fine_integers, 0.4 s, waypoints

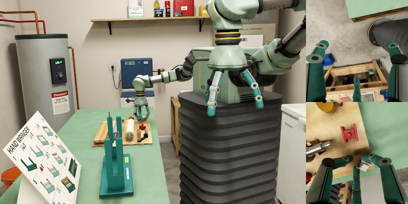R 172 -681 28, 0 0 -100, -93 -36 0, 27, tips 0 -19 145, 20 10 146, -20 10 146. L 317 410 368, 0 0 -100, 0 -100 0, 142, tips 0 82 147, 71 -41 147, -71 -41 147. Base. Camera 747 994 539, -36 -91 -22, -93 37 -3
17189,-68108,2844,-25851,17802,51,2683,0,-1949,14536,2003,1030,14579,-2001,970,14573,31699,41006,36775,31410,22,-28,14210,0,8200,14657,7109,-4104,14653,-7110,-4104,14653,0,0,0

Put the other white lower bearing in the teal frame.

18973,-64461,12417,-26900,16155,16,1196,0,-1881,14498,1538,903,14405,-1542,944,14417,31699,40991,36783,31401,22,-10,14210,0,8201,14657,7109,-4104,14653,-7110,-4104,14653,7,8,2
